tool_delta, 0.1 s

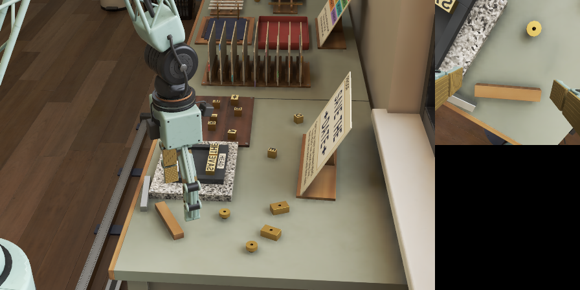R -101 866 1226, 1 100 2, 34 1 -94, 144. Base. Camera 923, -1 51 86, 100 2 0

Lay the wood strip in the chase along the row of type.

R493504502498499494501 B500500500
